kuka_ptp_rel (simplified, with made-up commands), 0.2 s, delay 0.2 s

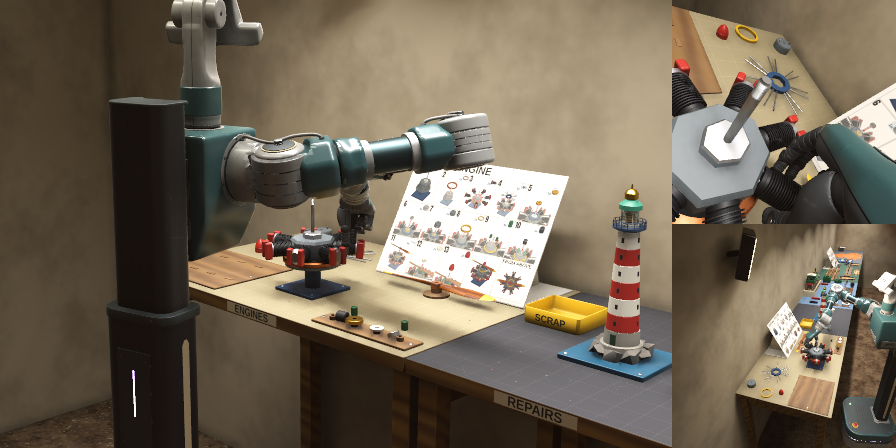R joints 102 47 -112 121 -124 52 -113, 501 -48 903, -2 5 -100, 92 39 0, 36, tips 15 21 125, 23 71 126, 6 72 125, -10 43 56, -22 42 51. Torso joints 639. Base. Camera -1358 -1100 1433, 84 49 -22, 50 -86 0

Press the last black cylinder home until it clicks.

GRIP(45.9)
SET_thumb({thumb_x 0.1, thumb_y 1.3, thumb_z 0.0})
SET_index({index_x 0.0, index_y -1.0, index_z -0.9})
SET_ring({ring_x 0.1, ring_y 0.0, ring_z 3.0})
SET_little({little_x 0.5, little_y -0.7, little_z 1.9})
